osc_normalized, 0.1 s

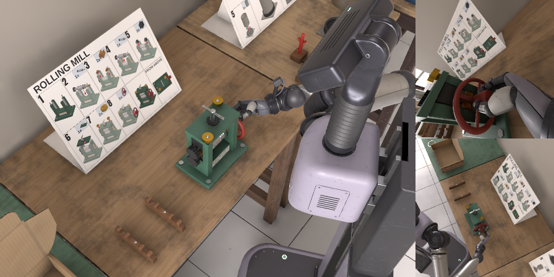R 314 -253 91, 47 88 5, 81 -41 -42, 18, tips 13 24 104, 18 52 105, 2 56 105, -11 48 102. Base. Camera 169 651 1241, 14 -57 -81, -97 -24 0

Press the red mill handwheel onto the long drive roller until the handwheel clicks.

[-0.010, -0.016, 0.000, 0.000, 0.000, 0.000, 0.92, -0.006, -0.006, 0.006, 0.000, 0.000, 0.000, 0.000, 0.000, 0.000, 0.000, 0.000, 0.000, 0.000, 0.000, 0.000]
